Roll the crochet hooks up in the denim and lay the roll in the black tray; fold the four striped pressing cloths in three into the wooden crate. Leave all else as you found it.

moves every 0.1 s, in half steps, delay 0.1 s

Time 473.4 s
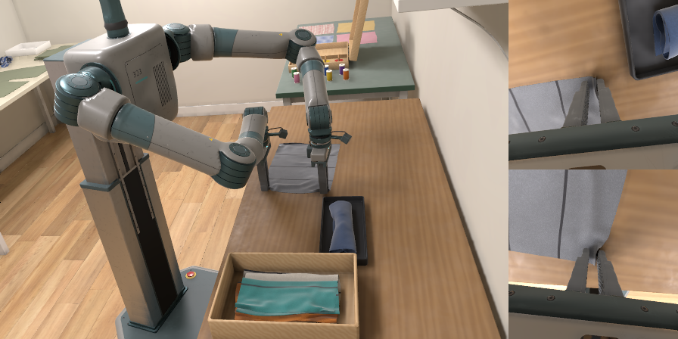C529 R484724605500600500479500402012e469651522 L533724591500600500474500404012e526622668

R499508506500502500497 L500508509500500500497
R499508506 L500508511
R500508504498500499497 L499508508500500500497e500500500
R498508504 L499508508
hold
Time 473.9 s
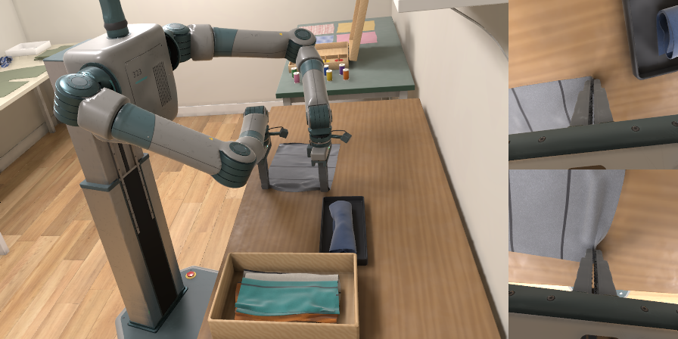C529 R484724606500600500478500402004e469651524 L534724592501600500474500404004e526621669

hold
hold
R497508501500500500490 L498508505502500501490
hold
hold
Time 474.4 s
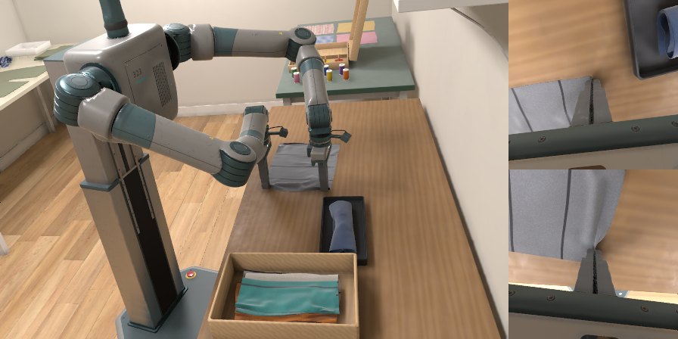C529 R484724607500600500478500402002e469651524 L534724593501600500473500404003e526621669

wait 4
R497500501 L498500505
R499492502 L498492505
R498476504 L499476506
R498458505 L498456504
R496442505e516468498 L497440503
R497436503e518462499 L497434503
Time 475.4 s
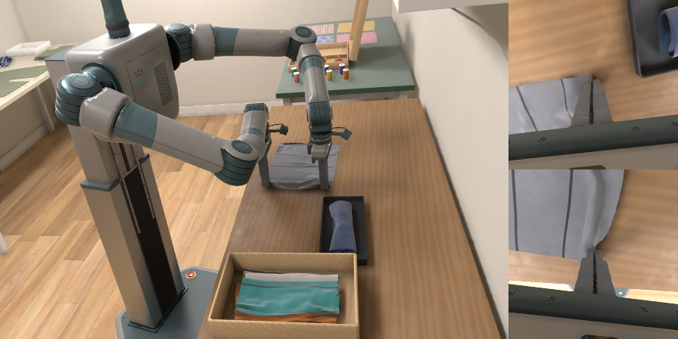C529 R484720607500600500478500402002e471648524 L534720594501600500474500404003e526617672

R497432503 L498432504
R499432502 L498432504
R497430501 L498430504e502460510
R499428497500498500500 L499426502e501460512
R498422495 L499422502500498500500e501456513
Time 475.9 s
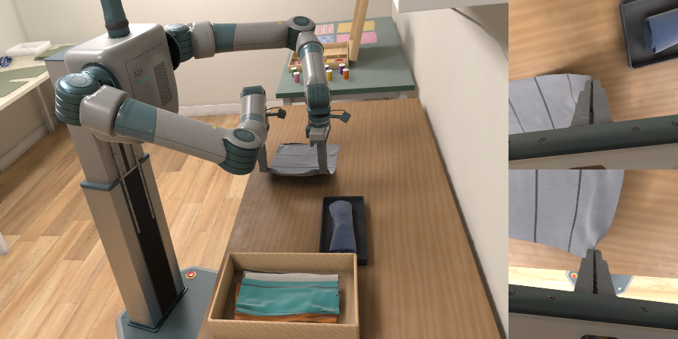C529 R484705608500600500478500402002e474640524 L534705595501600500474500404003e527609675

R499416493500496500500 L499416502499494502500e500456511
R500410491500494500500e520436494 L502410501500492500500
R500406489500492500500e525410489 L504404502500492500500
R501402487499492502500e524404486 L504400502500490500500
R500398485499492502500e518412488 L504398502502490501500
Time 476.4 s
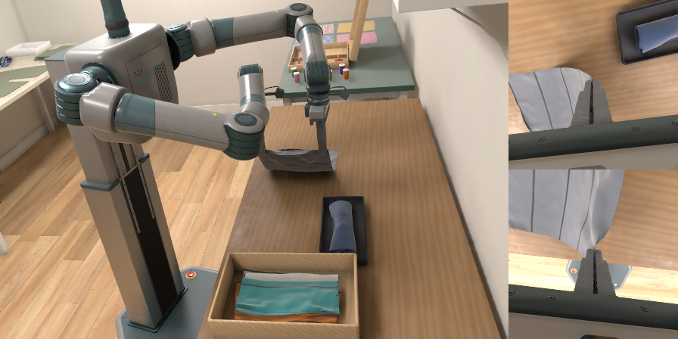C529 R485686606501600500482500402002e479624522 L535686595501600499478500402003e526598678

R500396485499492502500e515400485 L504396502502488501500
R501396483500490500500e511400485 L504396500502488501500
R502396481500490500500e507408485 L504396500500488500500
R501398478500490500500e503410479 L504398500500486500500
R501402478500490500500e496400479 L504402500500486500500
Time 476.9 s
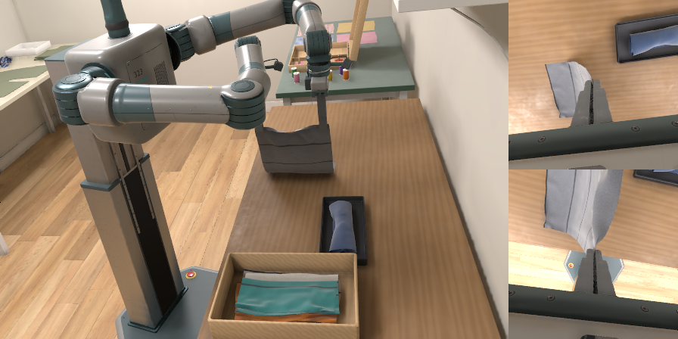C529 R486663603501600500489500401002e481603519 L536663596501600500487500401003e525586680

R502406477500488500500 L504406500500486500500
R502412477500490500500 L504412500500488500500
R501418474499490502500 L504418500500488500500
R501428474499490502500e488438482 L505426498500488500500
R501436472500490500500e484428477 L503434497502488501500
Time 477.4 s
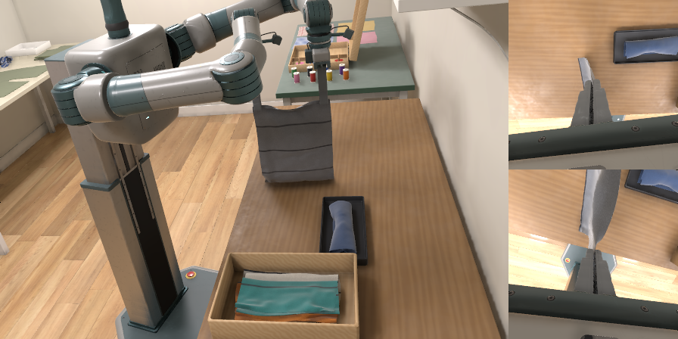C529 R487643598500600500497500400002e480587514 L538643596501600499497499400003e523578680

R500442465500490500500e482438468 L502442490502490501500
R497446457500490500500 L499446482500490500500
R496450441500490500500 L496450465500490500500
R495450428500490500500 L493450451500488500500
R494452414500488500500e460456423 L494452436501488498500
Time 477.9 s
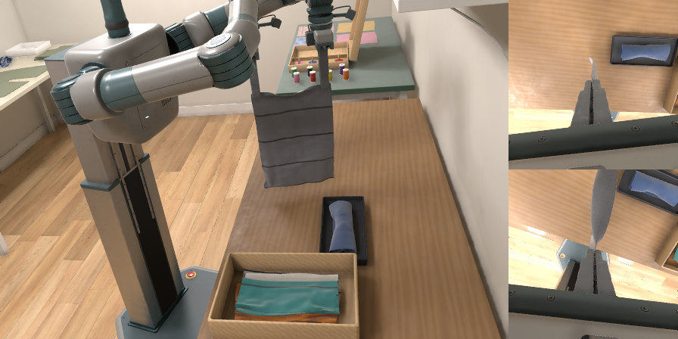C529 R487631589501600500505500400002e475577504 L539631592500600500505500400003e523571674

R492452405500488500500e452452417 L491452426501488498500
R489454401498488499500 L487454420500488500500
R488458400500490500500 L486456417498488499500e500470421
R490462404499490502500e444472420 L486462417498490499500e497470418
R491466406499490502500e441468426 L489466423498492499500
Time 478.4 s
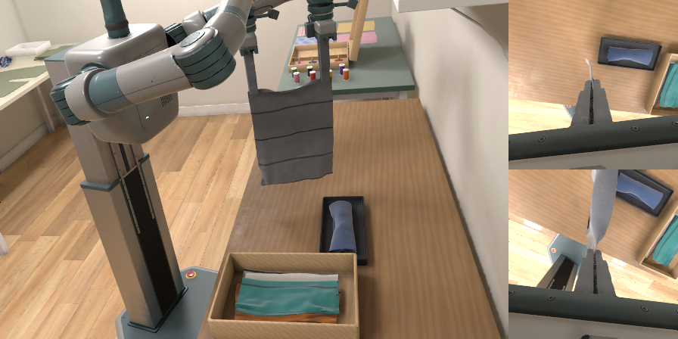C529 R486621568501600501513501401002e464569485 L537621576500600500514500401003e524564657

R491470417497492501500e447474437 L488470429500492500500
R491476428498492499500 L490474439500492500500
R493482447 L490482454
R494488464500496500500 L494488469
R497492483 L496492485
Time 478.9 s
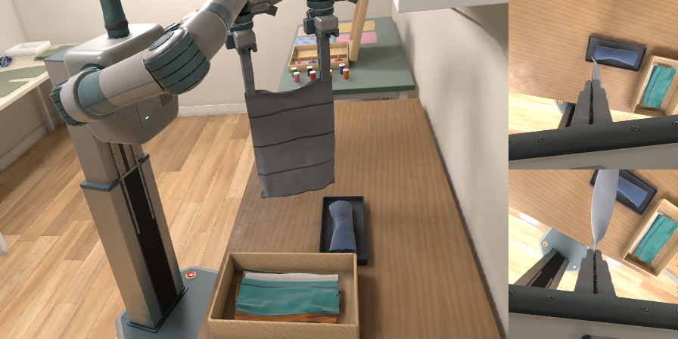C529 R485616551501600500519500402002e455565474 L536616562500600500519500402003e523560644

L498496495498498499500
L497498501
hold
hold
hold
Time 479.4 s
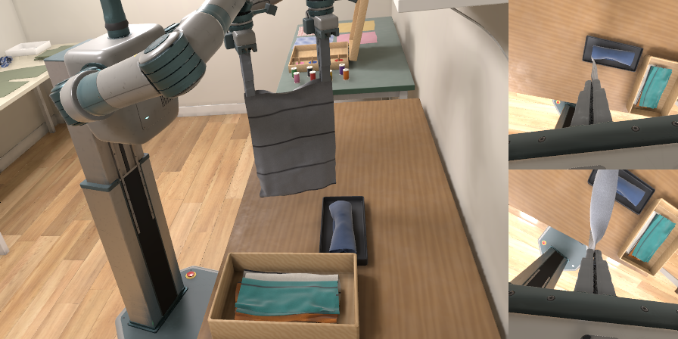C529 R485616550500600500520500402002e454566473 L536616560500600499520499402003e523560644

hold
hold
hold
hold
hold
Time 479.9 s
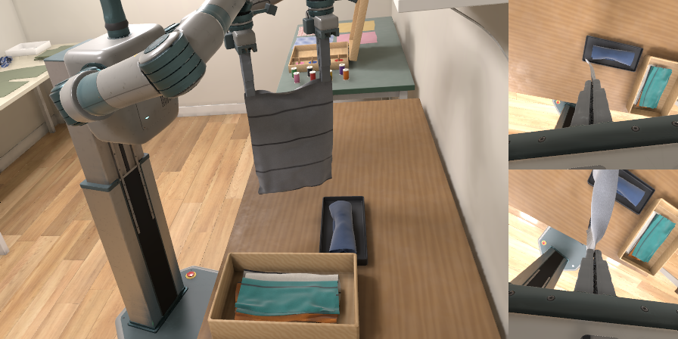C529 R485616550500600500520500402002e454566473 L536616560500600500520500402003e523560644

hold
B502499497
B506496486
B513491470
B519486454
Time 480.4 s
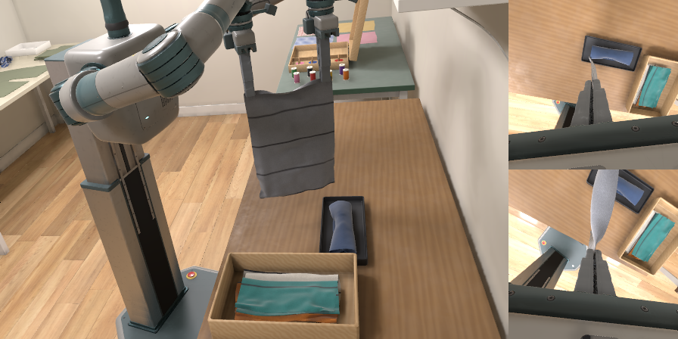C529 R485615547500600500517500401002e451566468 L536615556500600499517499402003e526560635

B524482442
B527480434
B528479432
B527480434
B524482441
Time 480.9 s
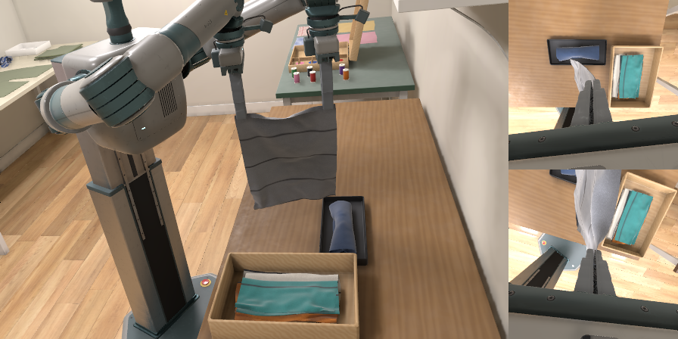C529 R478616508500600501494501400002e426566440 L530616505500600500495500400003e538560585

B519486452
R498498505 B513490467
B507495484
hold
hold
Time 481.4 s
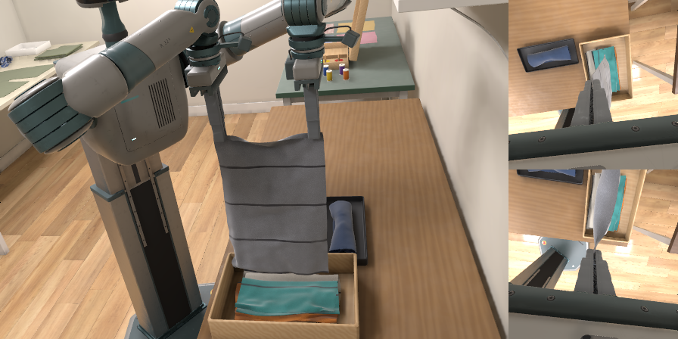C529 R469616488501600501482501402002e412566430 L520616479500600500482500402003e540560563

hold
hold
hold
hold
hold
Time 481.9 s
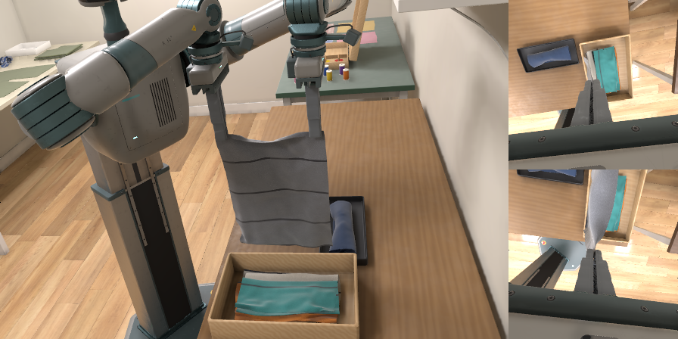C529 R470616489500600500482500402002e413566430 L521616480500600500482500402003e540560563

hold
hold
hold
hold
hold
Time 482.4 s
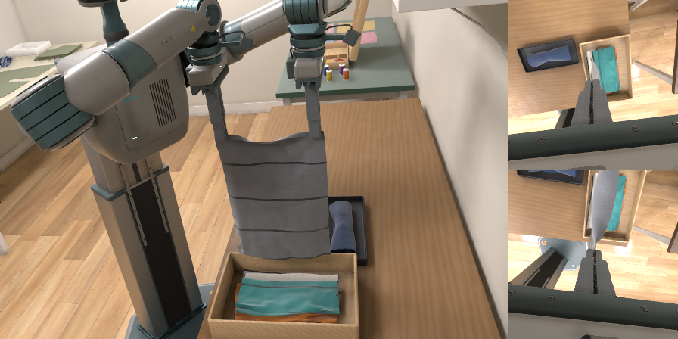C529 R470616490500600500482500402002e413566430 L521615480500600499482499402003e540560563

hold
hold
hold
hold
hold
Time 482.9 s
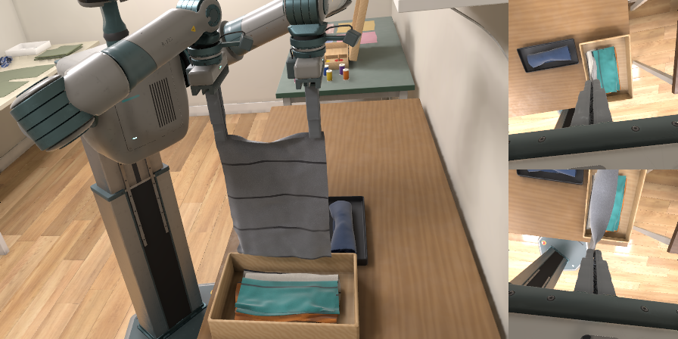C529 R470616489500600500482500402002e413566430 L521616480500600500482500402003e540560563

hold
hold
hold
hold
hold
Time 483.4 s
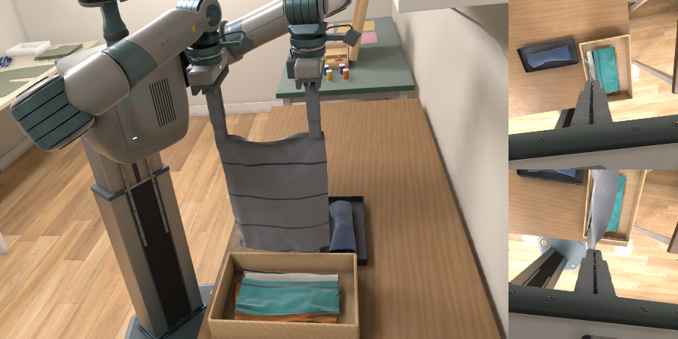C529 R470616489500600500482500402002e413566430 L521616480500600499482500402003e540560563

hold
hold
hold
hold
hold
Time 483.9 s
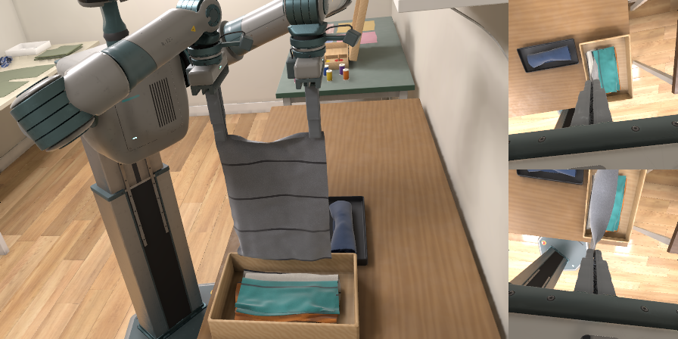C529 R470616489500600500482500402002e413566430 L521616480500600499482499402003e540560563

hold
hold
hold
hold
hold
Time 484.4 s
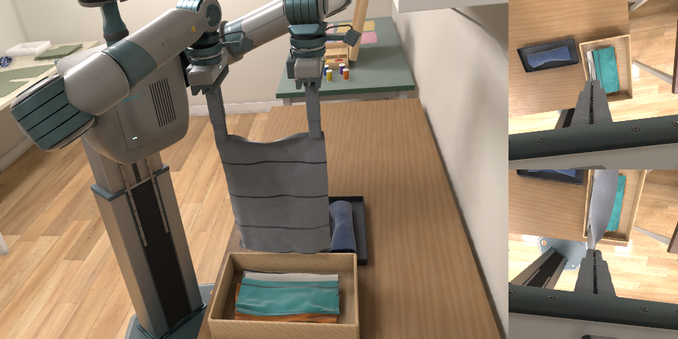C529 R470616489500600500482500402002e413566430 L521616480500600499482499402003e540560563

hold
hold
hold
hold
hold
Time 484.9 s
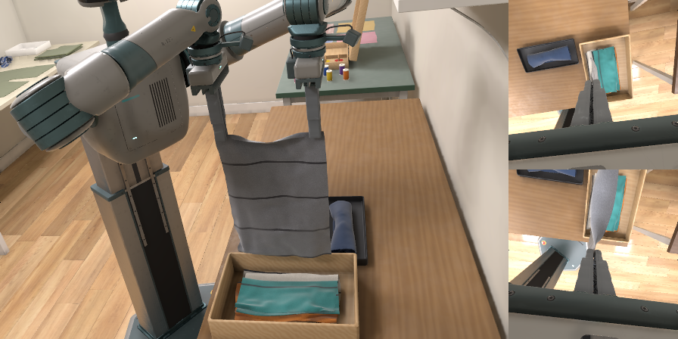C529 R470616489500600500482500402002e413566430 L521616480500600499482499402003e540560563

hold
hold
hold
hold
hold
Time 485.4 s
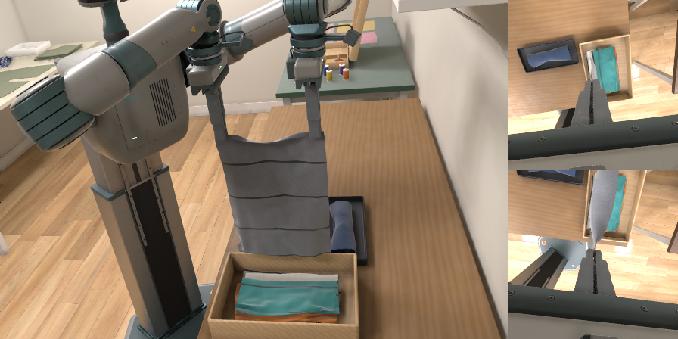C529 R470616489500600500482500402002e413566430 L521616480500600499482499402003e540560563

hold
hold
hold
hold
hold
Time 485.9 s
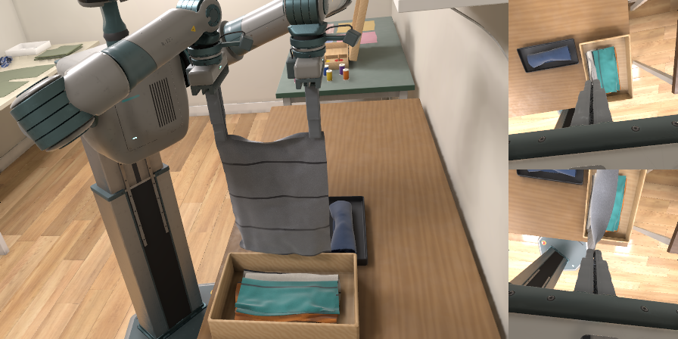C529 R470616489500600500482500402002e413566430 L521616480500600499482499402003e540560563

hold
hold
hold
hold
hold
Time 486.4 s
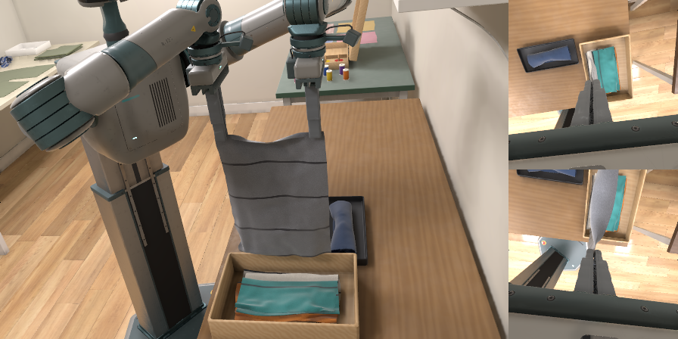C529 R470616489500600500482500402002e413566430 L521616480500600499482499402003e540560563

R499502502 L499502502
R499506502 L499506502
R500514500 L501514503
R502520501500498500500 L502518501
R504526500 L504524502
R504530500 L504528502500498500500
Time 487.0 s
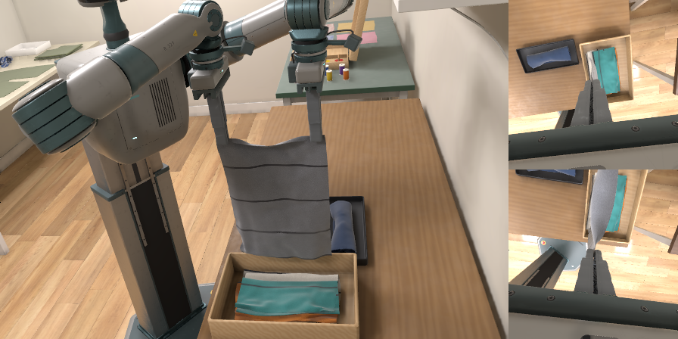C529 R471619489500600500483500402002e413568429 L522619480500600500482500402003e541562563

R504532500 L505534502
R503534499 L504536502
R503532499 L502534501
R500532500500498500500 L500532500
R498530499 L498530499
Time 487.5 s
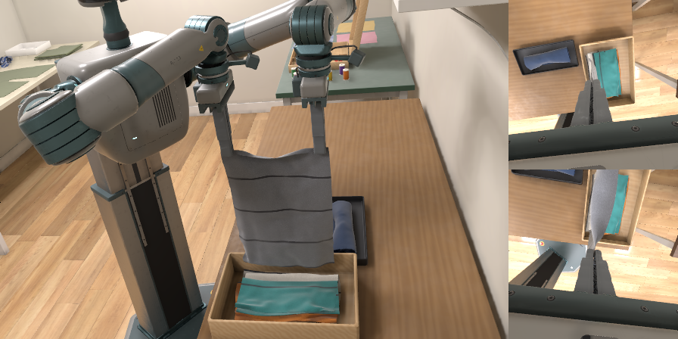C529 R472627489500600500483500401002e415573428 L523627480500600500483500401003e542566563

R498530495 L497530497
R496528489 L495528491
R494528484 L494528484
R492528479 L494528480
R492528474 L494528475
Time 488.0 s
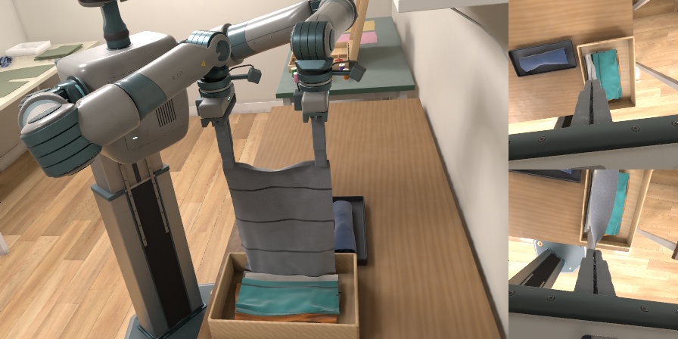C529 R472634486500600500484500401002e413578426 L522634478500600500483500401003e543570560

R493528473 L493528473e488512468
R493528473 L491528472
R493530473 L491528472
R493530471 L493528473
R493532471 L493532471
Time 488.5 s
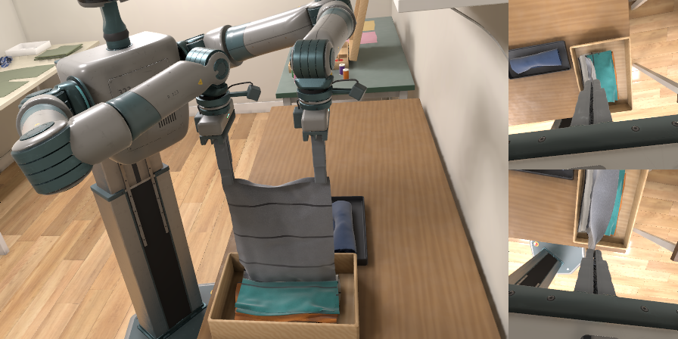C529 R471640480500600500484500401002e409583423 L521640471500600500483500401003e540573554

R492534470 L494534469
R490536467 L493536466
R489538465 L490538463
R491540461 L490540463
R492542459 L489542460
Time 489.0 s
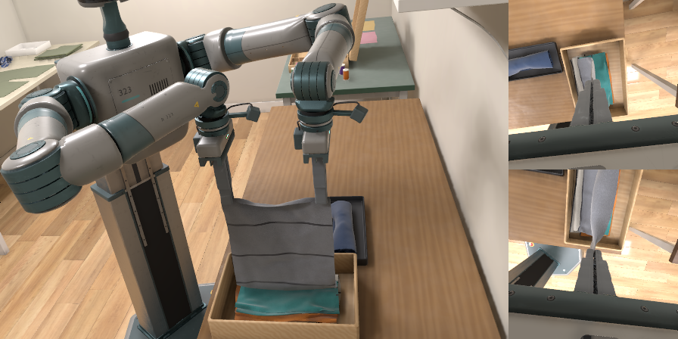C529 R469649472500600500484500401002e403590420 L520649463500600500483500401003e537578547

R490542458 L489542460
R490542458 L490542458
R491538461 L493540462
R491536465e475520491 L493536466
R493530471 L493530471
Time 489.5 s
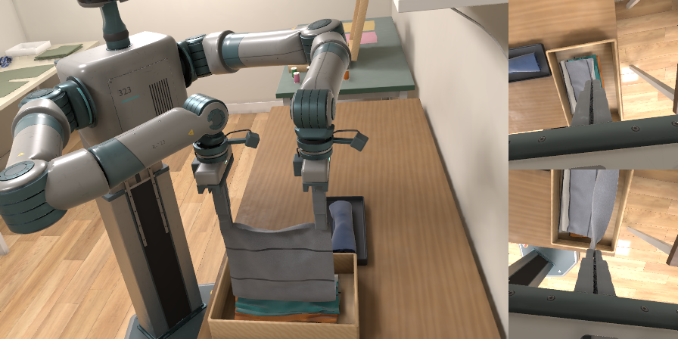C529 R467658462500600501484501401002e396596417 L518658454500600500483500401003e533585538

R494524475 L494524475
R495518482 L495518482
R499510488 L496512489
R500504496
L500500500
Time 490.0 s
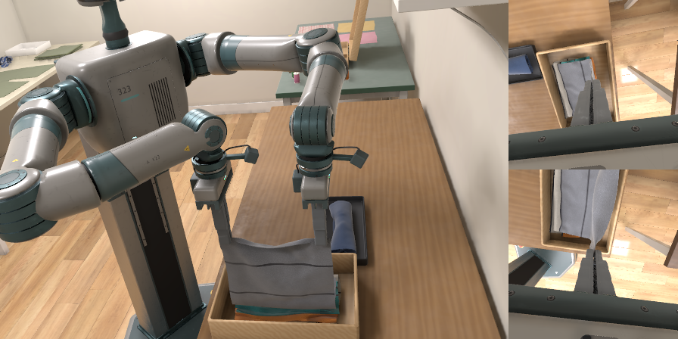C529 R467663458500600500484500401002e393598416 L518663449500600500483500401003e530588534

hold
hold
hold
hold
hold
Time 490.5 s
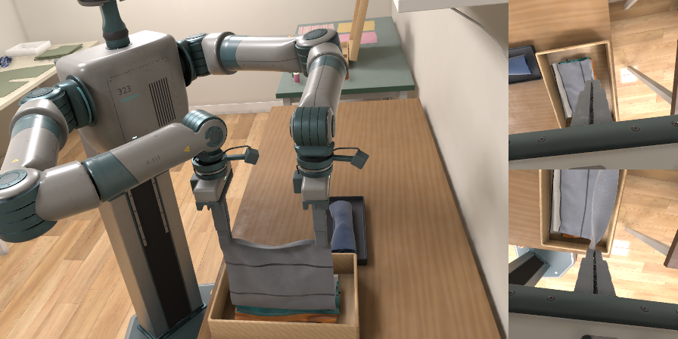C529 R467663458500600500484500401002e393598416 L518663449500600500483500401003e530588534

R500498504
R499498506 L499498506
hold
R500498504
hold
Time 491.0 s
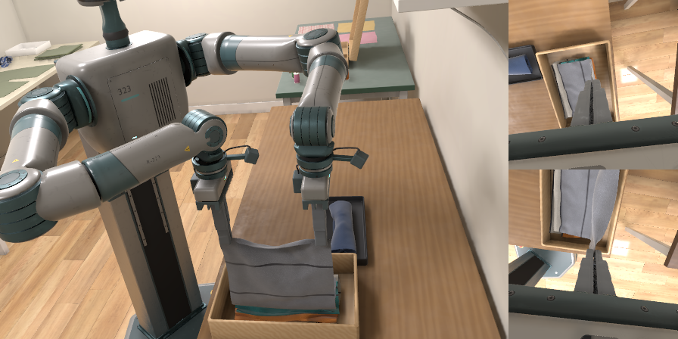C529 R467663458500600500484500401002e393598416 L518663450500600500483500401003e530588534

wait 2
R500500509 L500500509
R501504518 L503504519
R504510530 L504510530
R506516540 L506516540
R508520545 L508520545e523504528
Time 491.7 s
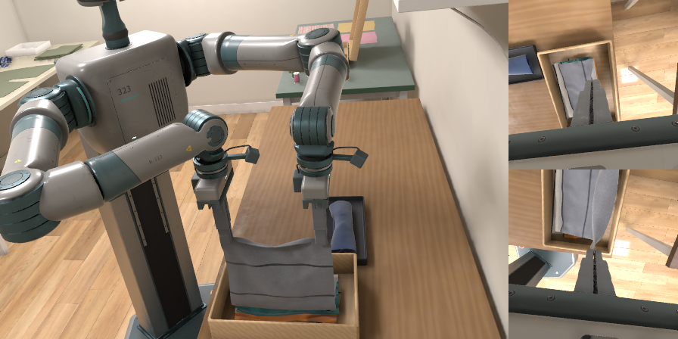C529 R467664461500600500484500401002e396599417 L518664453500600500483500401003e533588538

R508522545 L508522545502500501500
R506526544 L507524543
R507528543 L507526543
R506534544 L506532544
R507536547 L507536547
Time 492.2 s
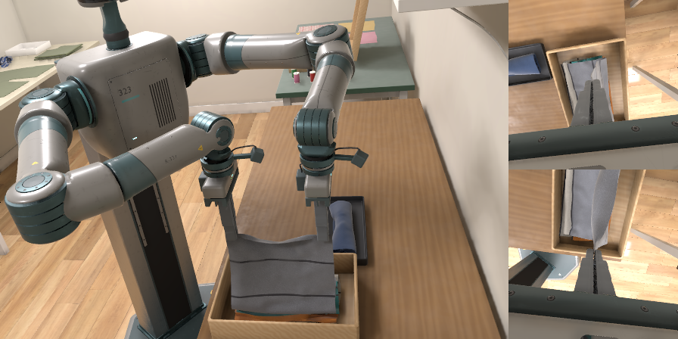C529 R469670471500600500484500401002e403603419 L520670462500600500483500401003e539590545

R507540549 L507542549
R507542547 L508544550
R507546547e534530517 L507546549
R507546547e534526517 L506544546
R506542544e533528519 L506542544
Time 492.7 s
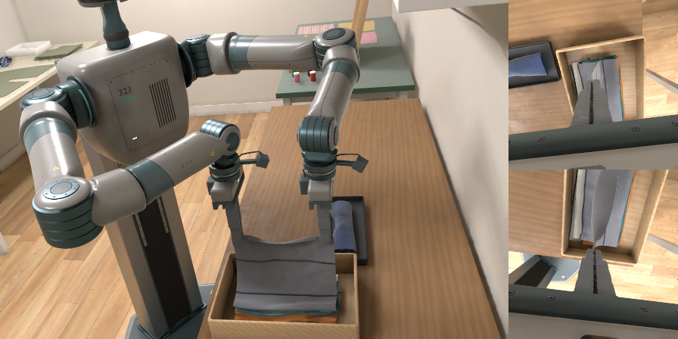C529 R471678480500600500484500401002e409609422 L522679471500600500483500401003e543594552

R505540542 L504540541
R504536535 L506536536
R502530529 L504530530
R501522522 L501522522
R500514515 L500514515
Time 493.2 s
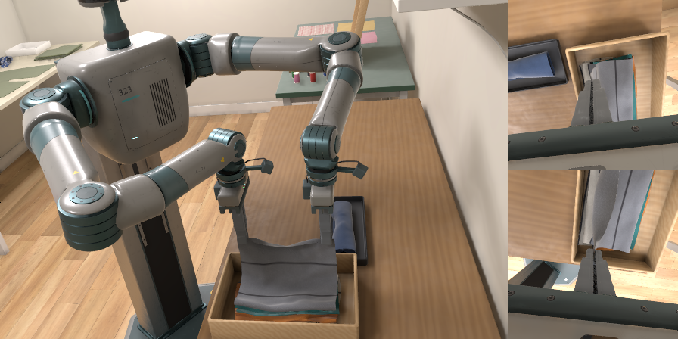C529 R472688489500600500484500401002e416615426 L523688480500600500483500401003e547599559

L499506508
R498502504
hold
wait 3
R496498498
hold
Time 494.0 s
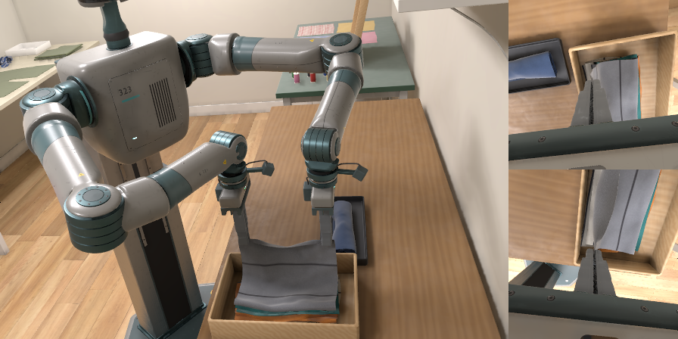C529 R472689490500600500484500401002e416616427 L523690481500600500483500401003e547600560

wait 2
L497498501
hold
L496498498
R498504495 L496504494
R495510487 L496510485
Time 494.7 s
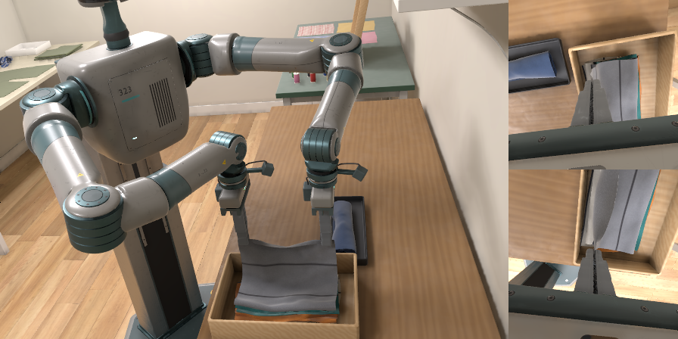C529 R472690490500600500484500401002e416616427 L523690481500600500483500401003e547600559

R494518475 L494518475e486508472
R492524468e483510494 L492522468e482514466
R491528465 L490526467
R491528465 L491528465498500499500
R489532465 L491532465
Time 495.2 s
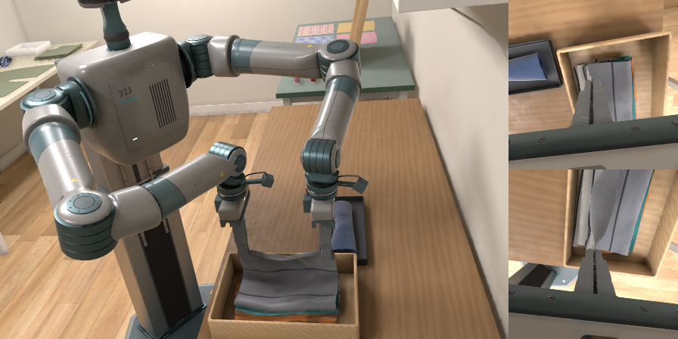C529 R471695483500600500484500401002e411618424 L522695474500600501483501401003e544603553

R490534463 L492534464
R491538461 L492536464
R491538461 L491538461
R491540461 L491540461
R493538462 L491538461
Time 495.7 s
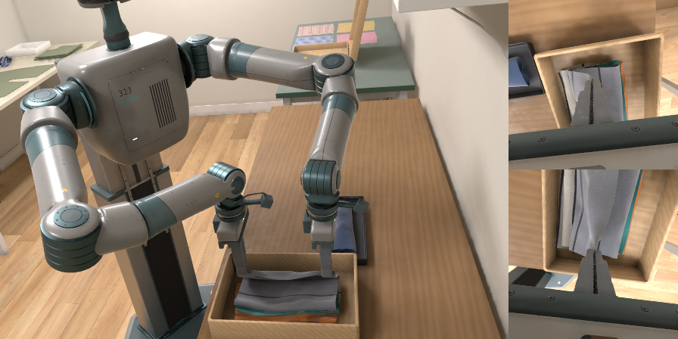C529 R469704474500600501484500401002e404622422 L521704466500600500483500401003e538610545

R492536464 L491538465
R492534468 L492534468
R493530473 L493530473
R494524475 L495524476e472518470
R495518482 L497516483
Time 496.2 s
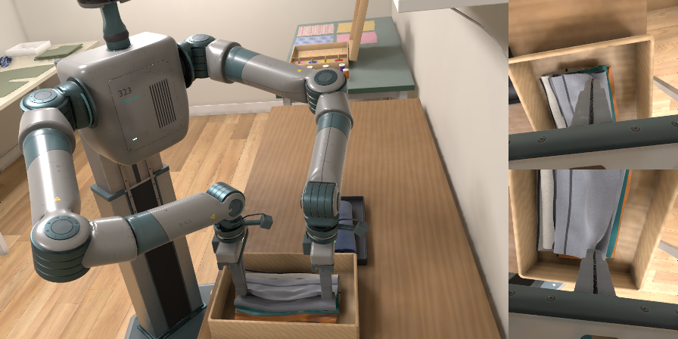C529 R468711467500600500484500401002e399626421 L519711458500600500483500401003e533616538

R496512489 L498510490
L497506497
R500500500
L499498502
hold
hold
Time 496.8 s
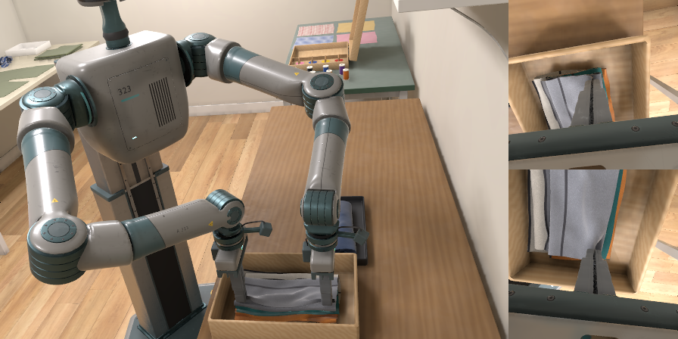C529 R468713465500600500484500401002e398626421 L519713457500600500483500401003e531616536

hold
hold
hold
R501498503
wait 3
R498498499500502500510 L498498499500500500510
R498498495500502500519 L498498495500500500519
R496498489 L496498489
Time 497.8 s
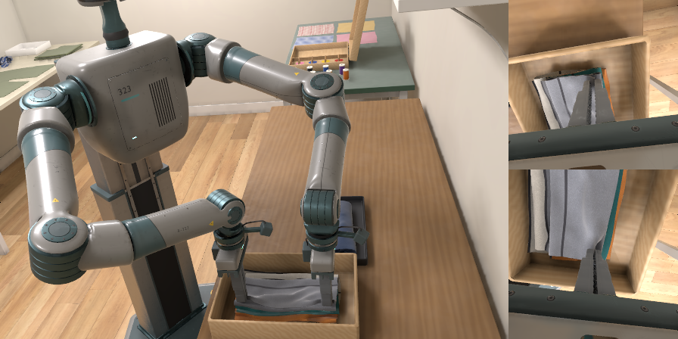C529 R468713465500600500483500401016e398626421 L519713456500600500483500401022e531616536

R496498485498500499510 L496498485500500500510
R496498485 L496498485
R496496485 L495496487
R496486489 L497486492
R498472495 L497472497
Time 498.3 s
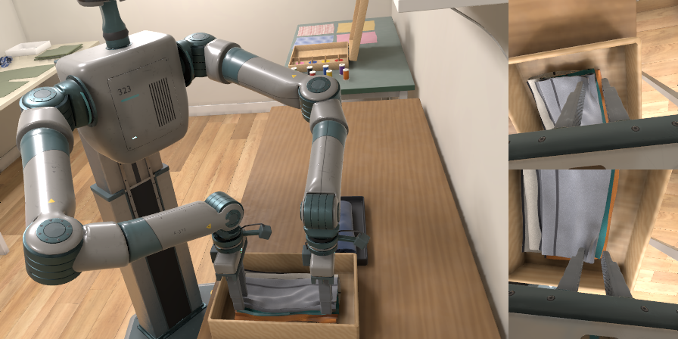C529 R467713461500600500483500401031e396625420 L518713453500600500483500401032e528617533

R498456499 L498456499
R499446502500500500505 L499446502500500500505
R500438509 L502438510
R503434517500500500508 L505436522500500500509e520460518
R505432528 L511434540e532452532
